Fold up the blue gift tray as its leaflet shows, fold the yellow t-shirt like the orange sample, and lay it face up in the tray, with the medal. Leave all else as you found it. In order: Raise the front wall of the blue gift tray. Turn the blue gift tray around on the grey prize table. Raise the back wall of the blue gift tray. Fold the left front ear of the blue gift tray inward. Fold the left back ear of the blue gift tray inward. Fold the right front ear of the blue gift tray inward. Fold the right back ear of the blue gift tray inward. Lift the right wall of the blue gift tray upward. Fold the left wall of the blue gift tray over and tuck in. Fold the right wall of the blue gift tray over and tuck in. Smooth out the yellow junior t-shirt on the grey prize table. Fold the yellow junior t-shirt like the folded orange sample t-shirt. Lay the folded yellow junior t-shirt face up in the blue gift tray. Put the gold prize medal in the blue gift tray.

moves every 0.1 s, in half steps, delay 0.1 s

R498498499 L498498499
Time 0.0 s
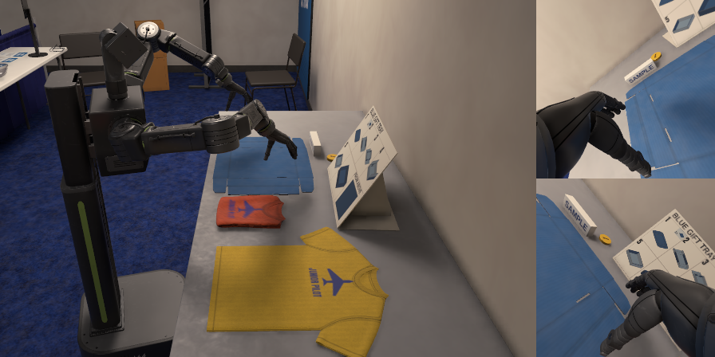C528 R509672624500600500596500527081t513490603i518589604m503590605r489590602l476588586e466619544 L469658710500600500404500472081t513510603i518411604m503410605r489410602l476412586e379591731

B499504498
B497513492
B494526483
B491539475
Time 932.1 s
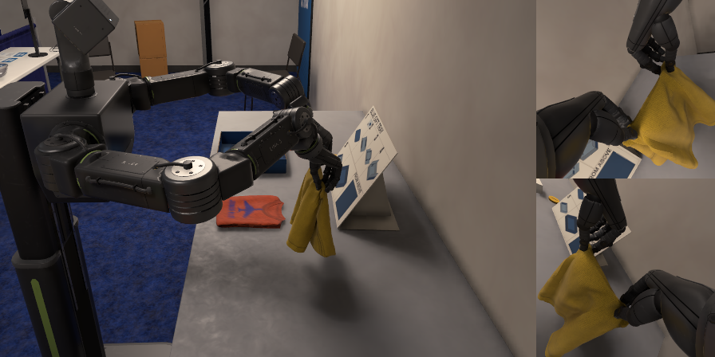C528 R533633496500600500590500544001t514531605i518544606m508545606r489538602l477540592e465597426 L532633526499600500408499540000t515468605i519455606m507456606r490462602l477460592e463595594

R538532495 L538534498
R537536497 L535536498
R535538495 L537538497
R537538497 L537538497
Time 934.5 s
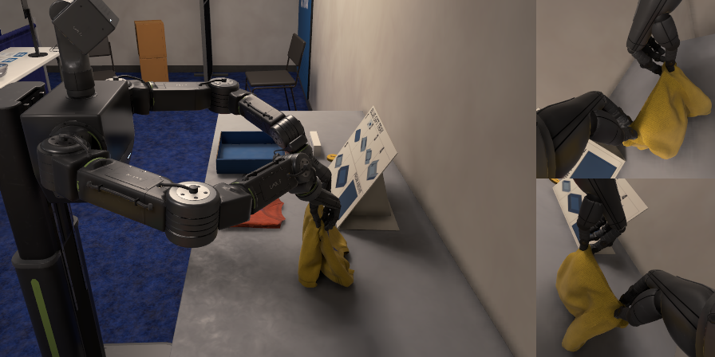C528 R531658494501600499590500544001t514531605i518544606m508545606r489538602l477540592e464608424 L531658524500600500408500540000t515468605i519455606m507456606r490462602l477460592e463607593

R446520499 L446520499
R446520499e487506481 L448520501
R449520499e487504481 L449518499
R463512501 L463512501
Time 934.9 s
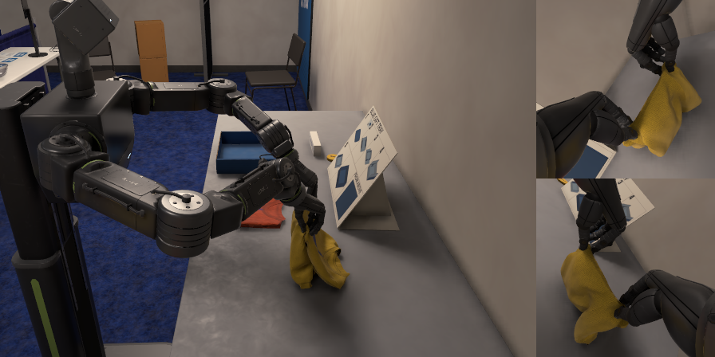C528 R522662493500600499590500544001t514531605i518545606m508545606r489538602l477540592e461610419 L522662524500600500408500540000t515468605i519455606m507456606r490462602l477460592e461609598

hold
hold
hold
hold
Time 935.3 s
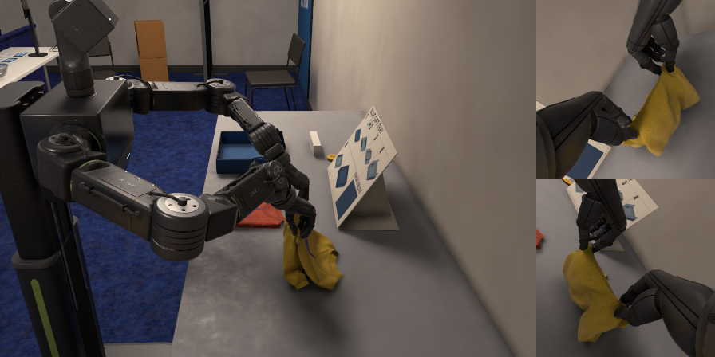C528 R518663493500600500590500544001t514531605i518544606m508545606r489538602l477540592e459610417 L517663523500600500408500540000t515468605i519455606m507456606r490462602l477460592e460610600

hold
hold
hold
R486510498 L486510501
R474520500 L474520500
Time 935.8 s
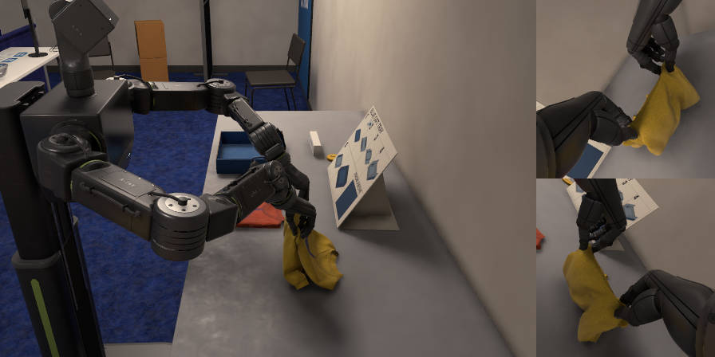C528 R518664493500600500590500545001t514531605i518544606m508545606r489538602l477540592e460610418 L517663523500600500408500540000t515468605i519455606m507456606r490462602l477460592e460610600

R464528499 L464528499
R462528499 L462530499
R462528499 L460530501
R462530499 L463530501500502500500
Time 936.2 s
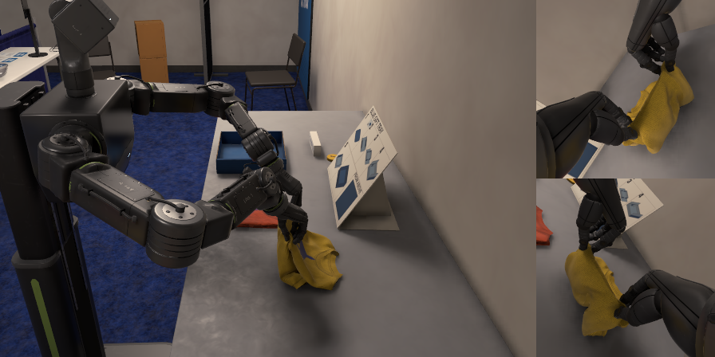C528 R512668493500600499590500545001t514531605i518545606m508545606r489538602l477540592e458612416 L512668523500600500408500540000t515468605i519455606m507456606r490462602l477460592e459613601

R463530501 L463530501
R463530501 L463530501e493516505
R462530499 L462530499e493514505
R462530499 L462530499e492516506
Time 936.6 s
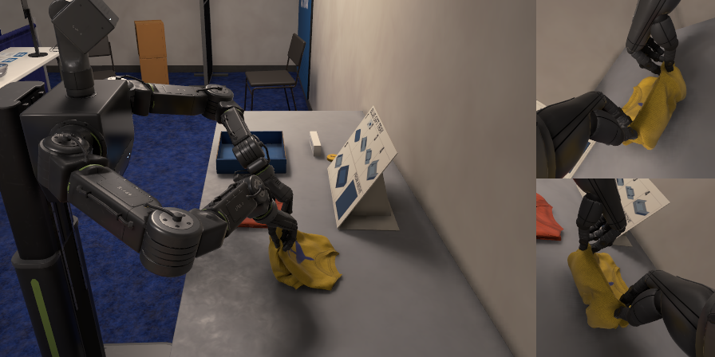C528 R506674493500600499590500545001t514531605i518545606m508545606r489538602l477540592e455616414 L505674523500600500408500540000t515468605i519455606m507456606r490462602l477460592e457616603

R462530499 L462530499e492518506
R463530501 L463530501
R463530501 L463532501
R463530501 L463530501
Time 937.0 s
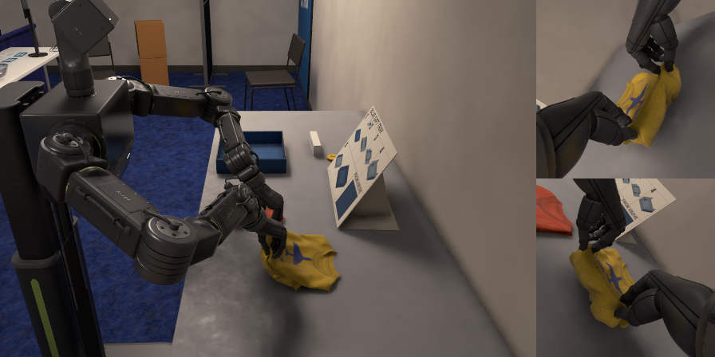C528 R499680493500600499590500545001t514531605i518545606m508545606r489538602l477540592e453620412 L499680523500600500408500540000t515468605i519455606m507456606r490462602l477460592e456620604

R464530499 L463530501
R463532498 L463530501
R463532498 L463532501
R463532501 L463532501
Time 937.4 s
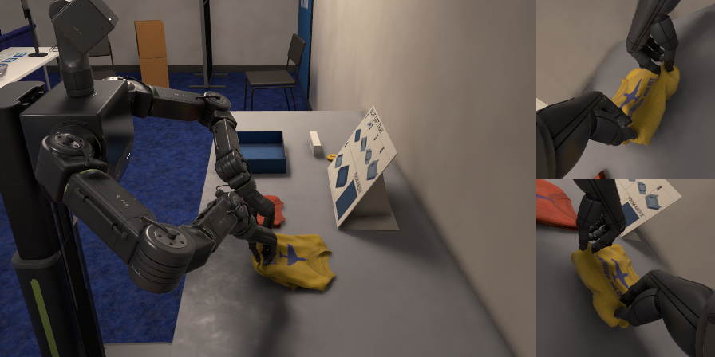C528 R494685493500600499590500545001t514531605i518545606m508545606r489538602l477540592e452622412 L493685523500600500408500540000t515468605i519455606m507456606r490462602l477460592e454623605

R463530501 L463532501
R463530501e490516497 L463530501
R464530499e490514497 L463532501
R466530500e490516497 L464528499
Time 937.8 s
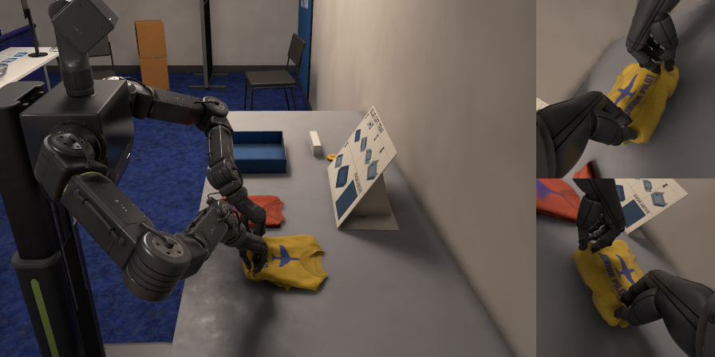C528 R488690493500600500590500544001t514531605i518545606m508545606r489538602l477540592e450626411 L487690523500600500408500540000t515468605i519455606m507456606r490462602l477460592e452627605

R474520500e493512499 L474520500
Re497506500 L487510500
hold
hold
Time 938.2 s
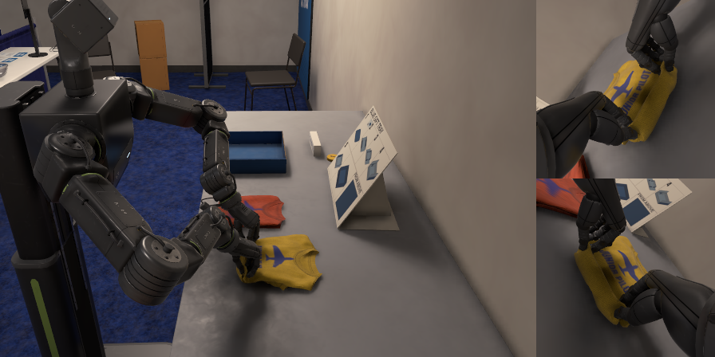C528 R484694493500600500590500545001t514531605i518545606m508545606r489538602l477540592e448628411 L484694523500600500408500540000t515468605i519455606m507456606r490462602l477460592e451630605

hold
hold
R503480500 L502480501
R507460501501500498500 L507460501e510474503
R510444500 L510444500501500498500e512466507
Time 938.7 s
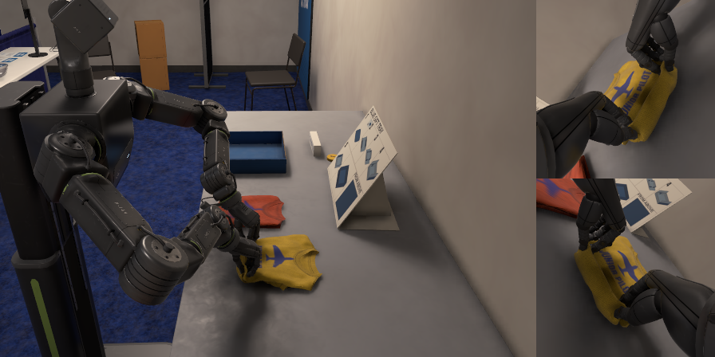C528 R485692493500600500590500544001t514531605i518545606m508545606r489538602l477540592e448628411 L484692523500600500408500540000t515468605i519455606m507456606r490462602l477460592e451630605

R510442500 L510440500e512464507
R510440500 L510440500e511466506
R509440502 L510440500500500500500e510466503
R507440501 L507440501e509466505
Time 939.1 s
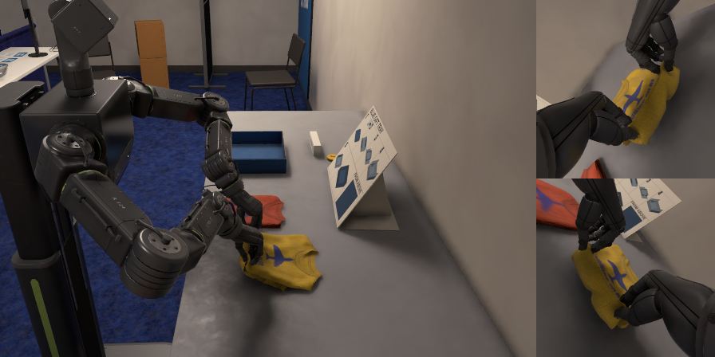C528 R487682493501600500590499545001t514531605i518545606m508545606r489538602l477540592e449623409 L486682523500600500408500540000t515468605i519455606m507456606r490462602l477460592e453624606

R504440501 L502440501e508466506
R500440500 L497440500e506468505
R494440501 L496440502e505468507
R493440499 L494440501e506468502
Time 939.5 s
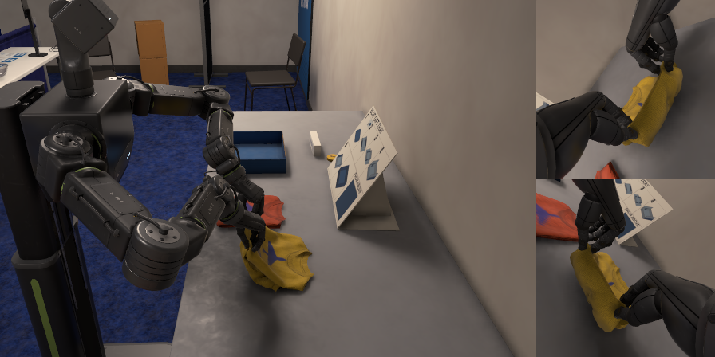C528 R488670493500600500590499544001t514531605i518545606m508545606r489538602l477540592e450616408 L487671523500600500409500540000t515468605i519455606m507456606r490462602l477460592e454617607

R492440501 L494440501e506468502
R492440501 L493438499e507456504
R493440499 L492440501e509438502
R493440499 L492438501e508428499
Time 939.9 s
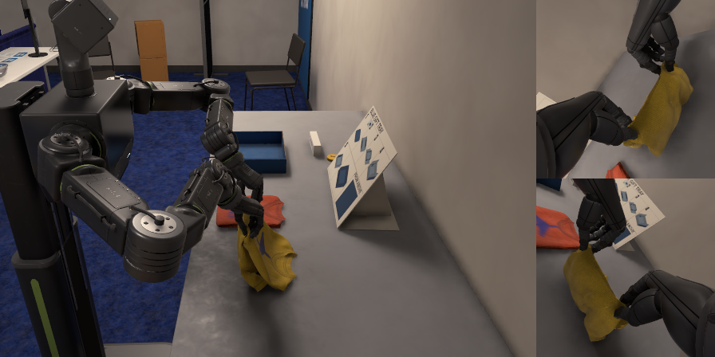C528 R486660493501600500590499545001t514531605i518545606m508545606r489538602l477540592e451612407 L486660523500600500409500540000t515468605i519455606m507456606r490462602l477460592e455610608

R493440499 L492440501e507428498
R492440501e506458499 L493438499e504428498
R494442501e506450499 L493442499e501432496
R494460501e503460500 L494460501e498450499
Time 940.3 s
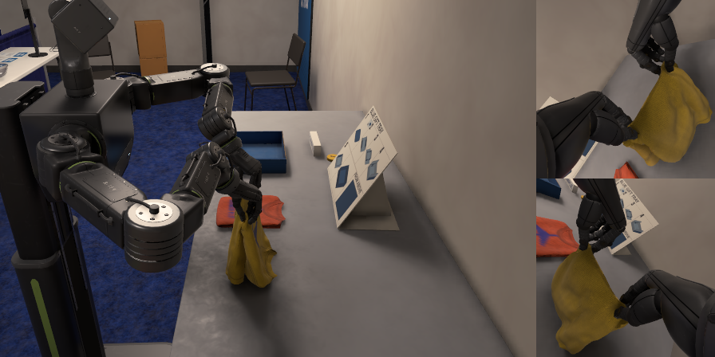C528 R486651493501600500590499545001t514531605i518545606m508545606r489538602l477540592e451607407 L485651523500600500408500540000t515468605i519455606m507456606r490462602l477460592e456600608

Le498474499
R497494500 L497494500
hold
hold
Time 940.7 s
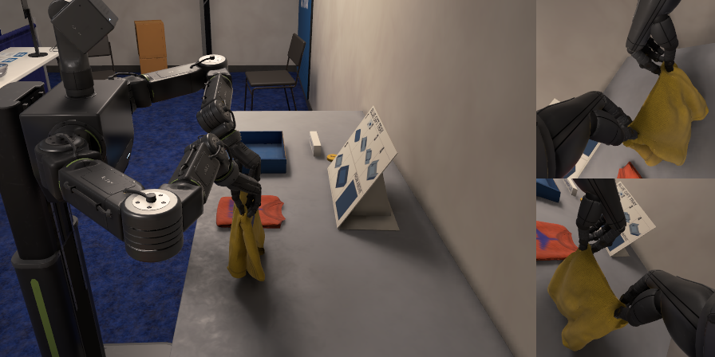C528 R485648493500600500590500544001t514531605i518545606m508545606r489538602l477540592e451602407 L485647523500600500408500540000t515468605i519455606m507456606r490462602l477460592e456594608

hold
hold
hold
hold
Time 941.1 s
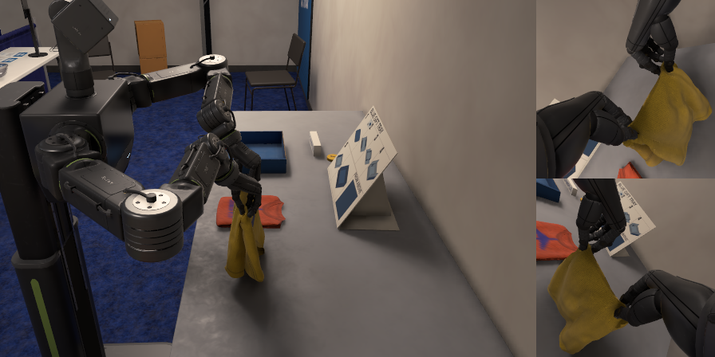C528 R485648493500600500590500545001t514531605i518545606m508545606r489538602l477540592e451602407 L485647523500600500408500540000t515468605i519455606m507456606r490462602l477460592e456593607

hold
B494500500
B482499499
B468498498
